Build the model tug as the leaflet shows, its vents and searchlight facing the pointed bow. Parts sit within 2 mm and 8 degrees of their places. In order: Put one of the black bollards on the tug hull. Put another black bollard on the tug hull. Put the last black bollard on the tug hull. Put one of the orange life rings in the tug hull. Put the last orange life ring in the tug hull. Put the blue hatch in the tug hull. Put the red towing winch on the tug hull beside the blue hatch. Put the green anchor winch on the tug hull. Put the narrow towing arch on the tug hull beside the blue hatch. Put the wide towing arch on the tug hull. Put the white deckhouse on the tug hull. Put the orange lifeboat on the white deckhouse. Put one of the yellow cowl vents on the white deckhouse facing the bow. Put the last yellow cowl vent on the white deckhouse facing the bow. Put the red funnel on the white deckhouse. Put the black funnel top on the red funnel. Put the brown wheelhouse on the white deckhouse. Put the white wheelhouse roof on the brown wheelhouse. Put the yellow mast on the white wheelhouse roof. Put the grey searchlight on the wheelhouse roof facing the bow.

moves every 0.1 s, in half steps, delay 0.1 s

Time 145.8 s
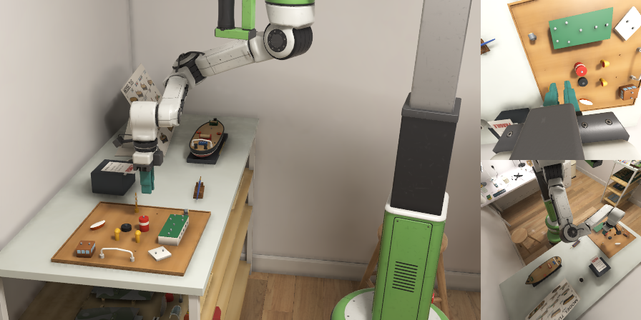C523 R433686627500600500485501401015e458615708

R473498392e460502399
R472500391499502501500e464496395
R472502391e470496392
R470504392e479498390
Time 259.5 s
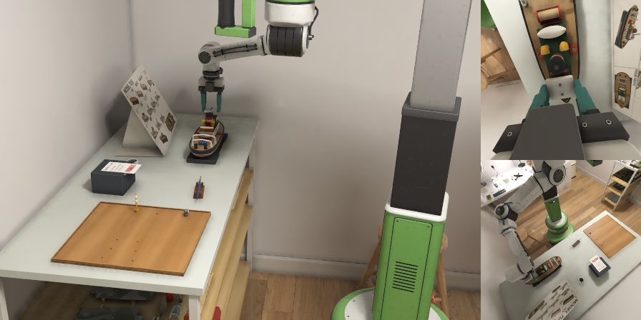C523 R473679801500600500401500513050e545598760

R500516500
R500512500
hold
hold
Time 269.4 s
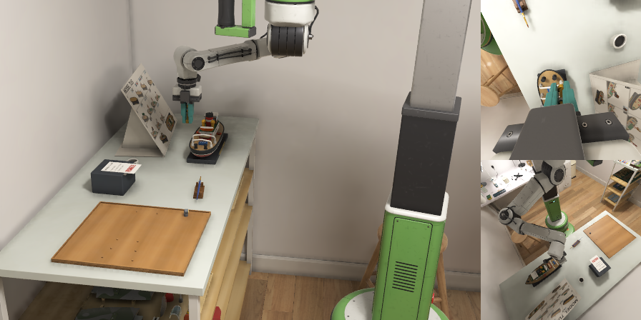C523 R456670749500600500401500513012e542599760

R537500604
R536498605
R536498605
R536500605
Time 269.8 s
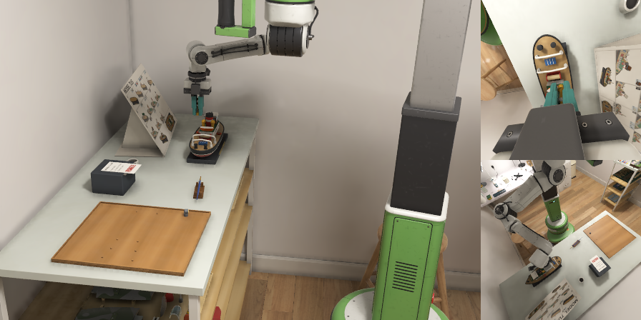C523 R464670772500600500401500513012e548596760

R533500602e504486502
R530500596e497486503
R526506576e496496501
R518516553e494506500
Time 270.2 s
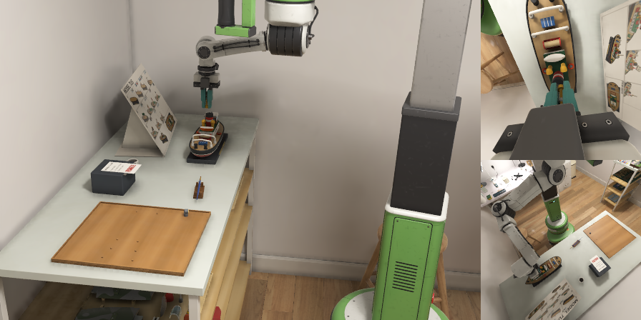C523 R471670793500600500401500513012e548594760

R510524529
R504526510
R501518501
R500506500
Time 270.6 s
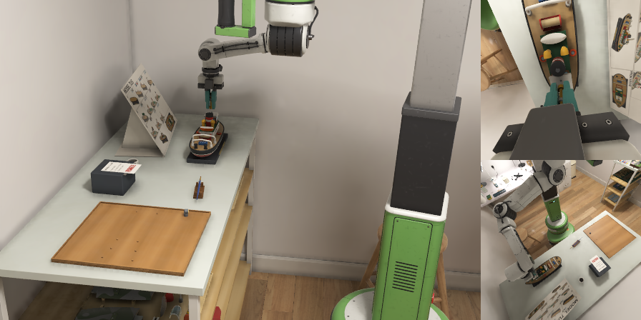C523 R473675798500600500401500513012e547597760

hold
hold
hold
R501510499
R500520497
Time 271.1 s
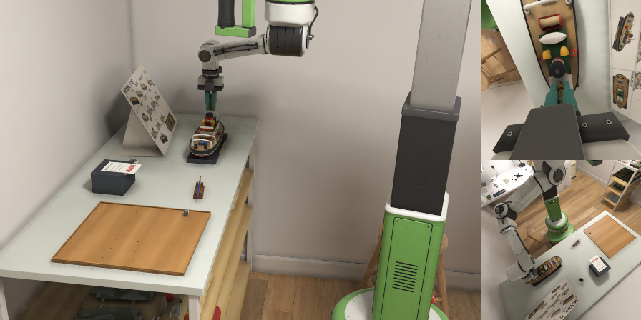C523 R473676798500600500401500513012e547597760

R500520497
R500512500
hold
hold
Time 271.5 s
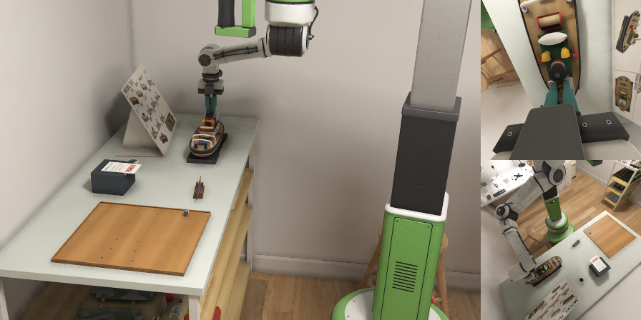C523 R473680798500600500401500513012e547599759

hold
R501502499500500500508
R501504499
R500504500
hold
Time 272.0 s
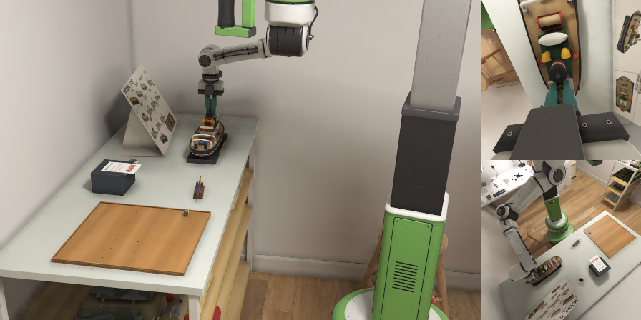C523 R473680798500600500401500513012e547600759

hold
hold
hold
hold
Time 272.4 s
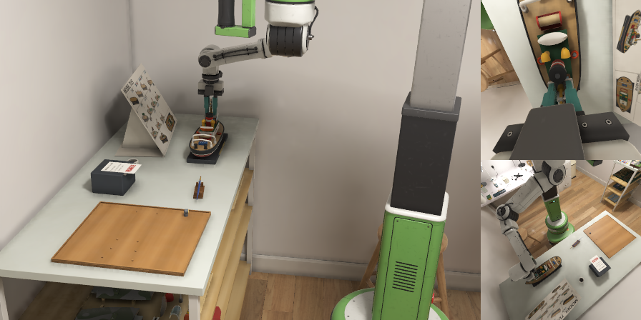C523 R473680798500600500401500513020e546600759

hold
hold
R501480499
R501456499
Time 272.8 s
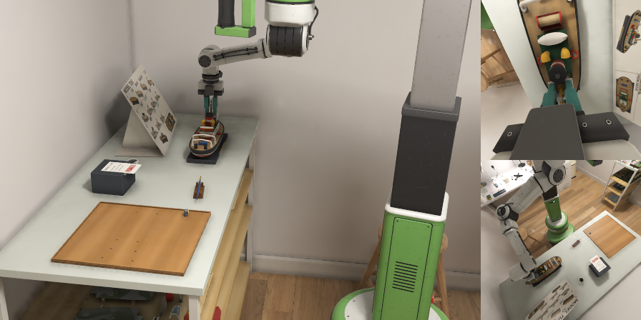C523 R473679798500600500401500513020e547599759

R500434500e510458508
R500424500
R497432494
R494450487500502500500
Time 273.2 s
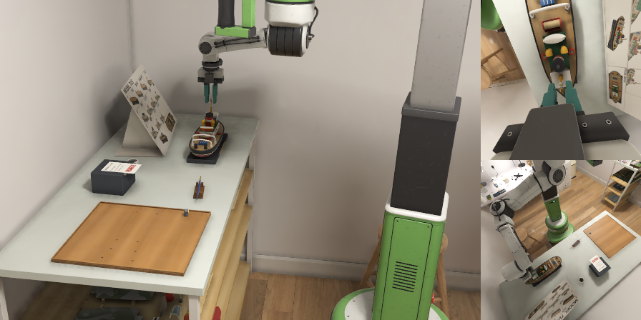C523 R473665798500600500401500513020e549591760

R478472466500508500500
R465486443500516500505
R452494422500522500500e479502503
R445498409500526500500e473504503
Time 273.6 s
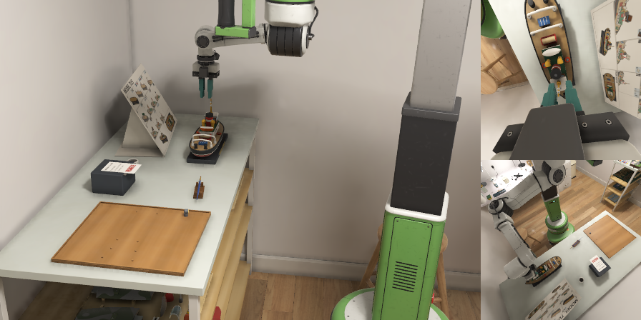C523 R466660787500600501403500524020e547590761

R443500401499528499500e467508503
R444500399497530500500e462512502
R447500400499530501500e460514501
R453500397500530500500e459516499
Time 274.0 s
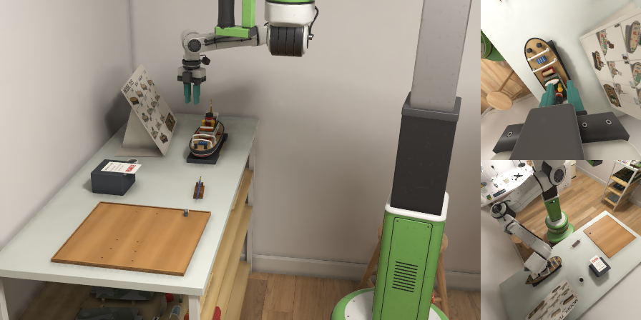C523 R454660765500600500410500544025e540592761

R460500393500528500500e458518498
R465500392500528500500e458514498
R473500390500530500500
R479500390500530500500
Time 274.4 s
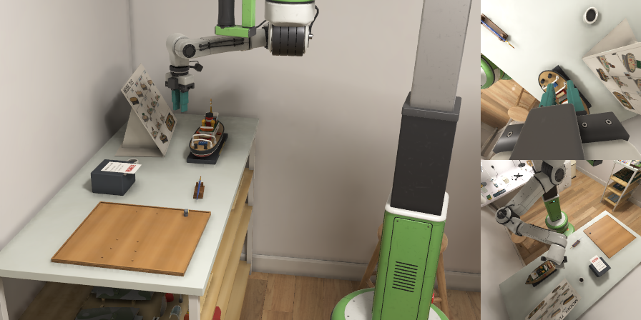C523 R446661742500600501422500562025e530595761

R487500387499528501500
R493500385497528500500
R500498387499530499500e455524489
R506498387500530500500e453524486
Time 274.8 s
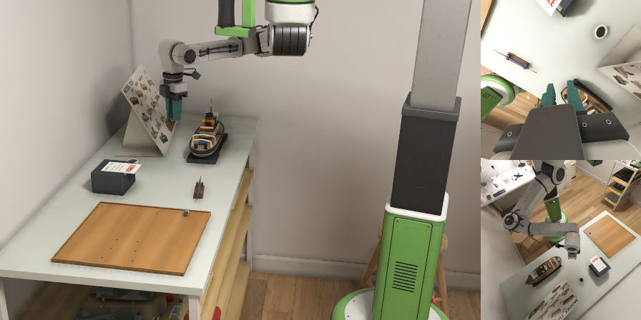C523 R445661718500600500436500577025e520601758

R516500389500528500500e453526483
R520500388500528500500e449530479
R524500389500530500500e448534475
R527500390497530500500e446536470
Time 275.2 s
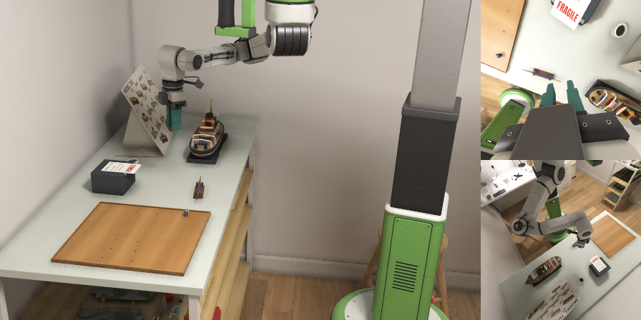C523 R449660694500600501454499589025e509607754

R526500391497530500500e432516470
R525500394500528500500e421500469
R520500420500520500500e442512469
R511500450500512500500e478560461
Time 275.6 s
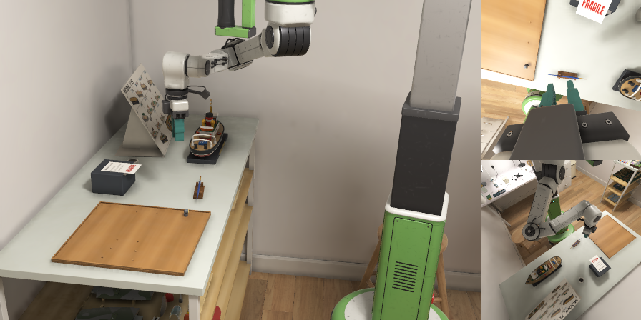C523 R454661672500600501472499596025e495611747

R506502465499510499500e507618439
R507502466499510499500e512622430
R506502468500510500500e502582442
R505504466500510500500
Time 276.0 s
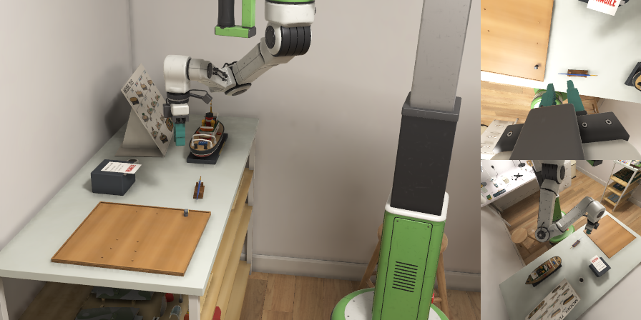C523 R455661665500600500479500598025e496632735

R513516448500514500500
R522534423501522501500e461512463
R524558416500522500500e449488473
R518580427500516500500e448470487
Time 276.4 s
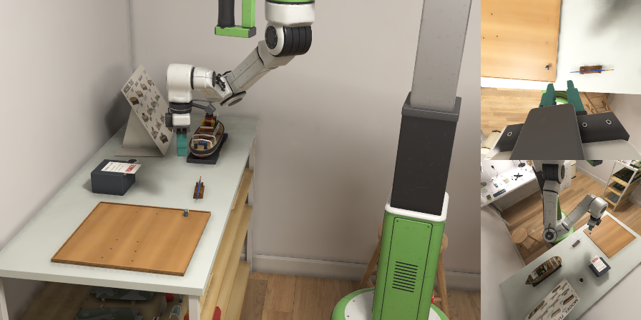C523 R459668651500600500492500600025e488634727

R513596448500510500500e458470492
R509604465e484496488
R505604479e508522488
R502598487e519530488
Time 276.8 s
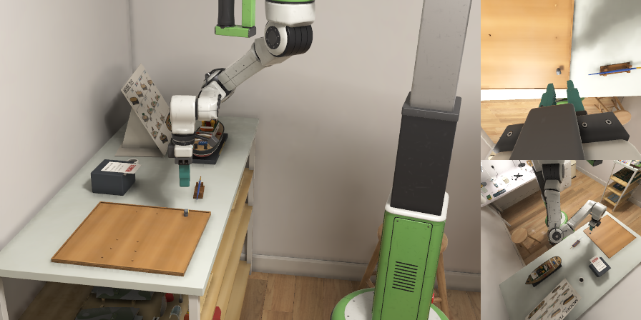C523 R461690642500600501497499600025e484633724

R502578496e526532490
R501554499e527530492
R500530500
hold
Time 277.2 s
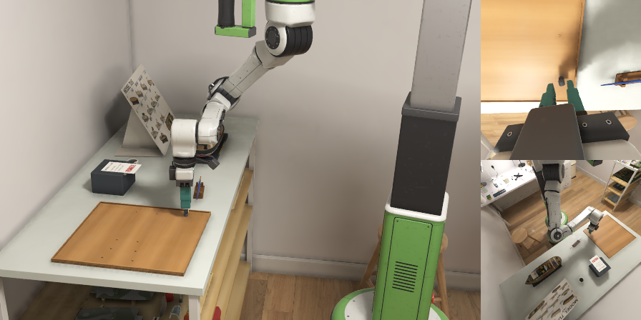C523 R461702641500600500497500600025e488639722

hold
hold
hold
R501512501
R501524501
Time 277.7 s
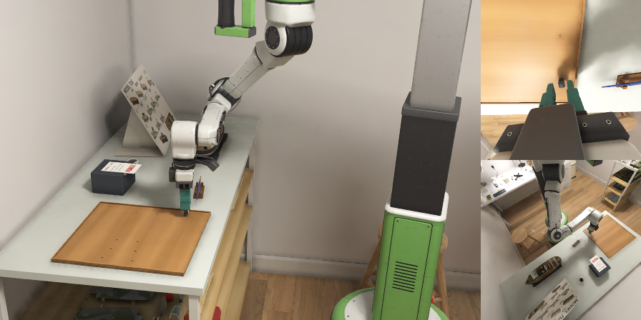C523 R461703642500600500497500600025e489639722

R500528500
R500524500499498501497
R500518500
R501512499500500500500
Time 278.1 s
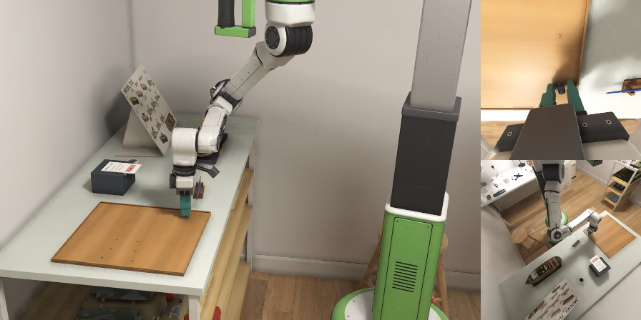C523 R461709642500600500496500600022e490640722

R501506499500500500497
R500500500500500500500
R499498501500500500497
hold
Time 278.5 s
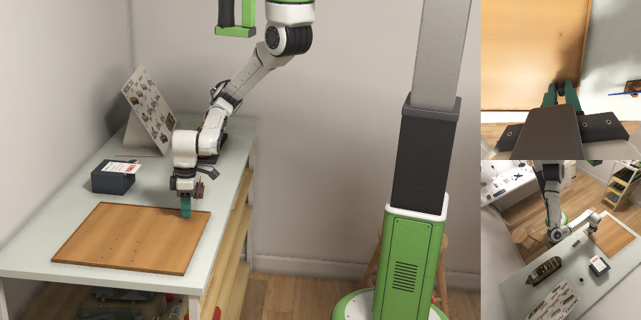C523 R461710642500600500496500600016e490640721

R500500500500500500497
hold
R500500500500500500497
hold
R500500500500500500497
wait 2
Re513512496
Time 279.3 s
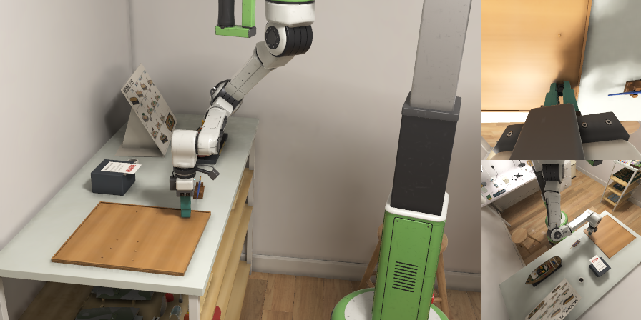C523 R461710642500600500496500600013e490640721

Re527526492
Re536532486
R500490500e529524490
R500470500
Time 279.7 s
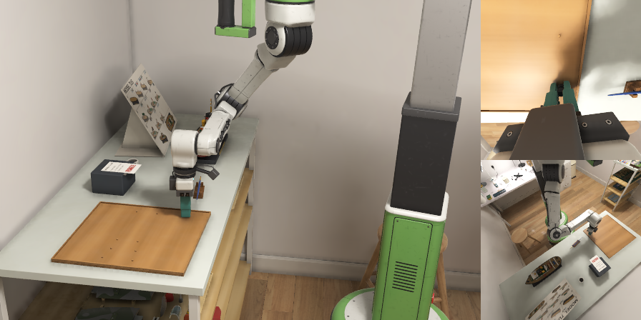C523 R461709642500600500496500600013e496646719

R500446500
R501418501
R500400503e471474510
R498390504e460466509
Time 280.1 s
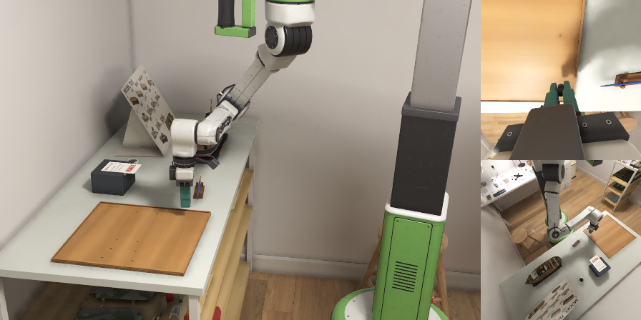C523 R461696642500600500496500600013e493643721

R495386507e461470505
R494386511e464474502
R489390518500494500500
R483398529501484499500
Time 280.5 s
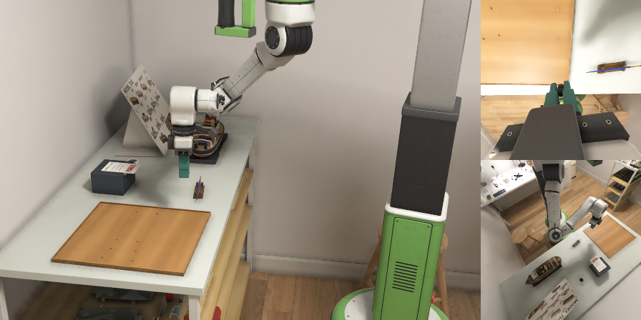C523 R460672644500600500495500600013e485636722

R478418539501480499500
R475450547500480500500e492442545
R471478561500482500500e505418571
R469494582500478500500e522392593
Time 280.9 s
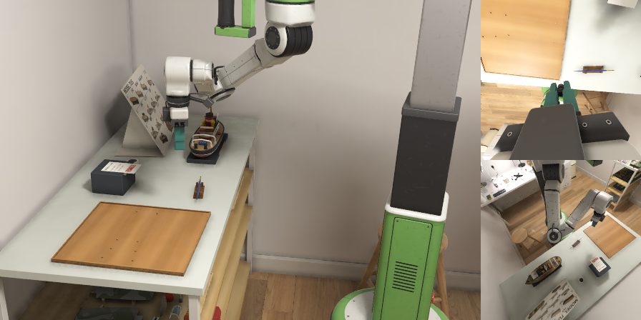C523 R455657653499600500481500598013e483623732

R475500601500476500500e544384597
R487498611500474500500e571408587
R501498615499472499500e593446570
R514500614500472500500e602464556
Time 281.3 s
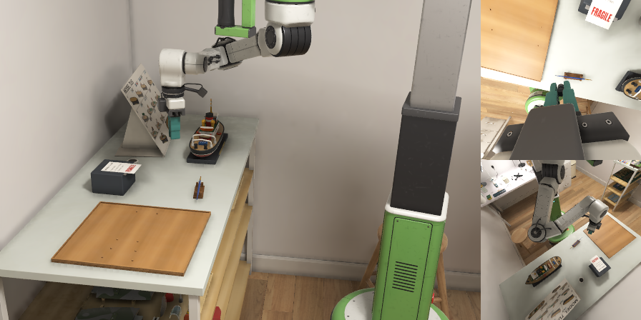C523 R451657674500600500464500593013e497605750

R524500613500472500500
R532500611500472500500
R537500610500472500500
R540498607501472499500
